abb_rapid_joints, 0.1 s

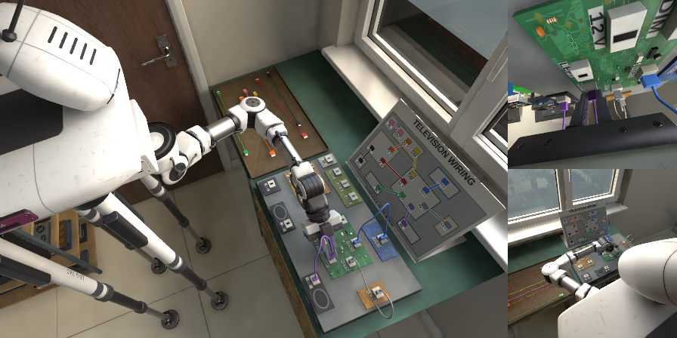R joints -30 77 93 119 -80 -50 4, 602 -366 66, -2 -69 -72, 100 -2 -1, 14. Torso joints 594. Base. Camera 377 -591 1006, 11 54 -83, 93 -36 -11
MoveAbsJ [-30.4,77.2,93.1,118.6,-80.1,-49.5,3.5], vmax, fine, tool0;
g_MoveTo 14.0;
Set_torso [593.9];
Set_base [0.0,0.0,0.0];

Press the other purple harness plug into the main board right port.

MoveAbsJ [-29.9,77.2,93.5,118.1,-80.1,-50.0,3.4], vmax, fine, tool0;
g_MoveTo 0.0;
